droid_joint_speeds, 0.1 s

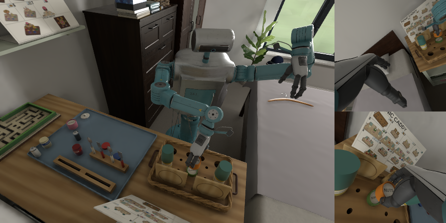R joints 111 7 -90 69 58 -98 96, 663 -74 142, 0 0 -100, 78 -63 0, 48, tips 16 16 125, 21 79 125, 4 80 125. L joints 144 65 -71 109 98 -110 46, 431 320 394, 0 0 -100, -100 0 0, 96, tips 15 12 123, 21 -106 124, 4 -106 125. Torso joints 171. Base. Camera 1072 -215 778, -75 0 -66, -3 100 4

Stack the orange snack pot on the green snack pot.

[-0.18, 0.01, -0.06, 0.02, -0.12, 0.11, 0.09, 0.65, 0.000, 0.000, 0.000, 0.000, 0.000, 0.000, 0.000, 0.000, 0.000, 0.00, 0.00, 0.00, 0.00, 0.00, 0.00, 0.00, 0.00, 0.000, 0.000, 0.000, 0.000, 0.000, 0.000, 0.000, 0.000, 0.000, 0.000, 0.000, 0.000, 0.00]
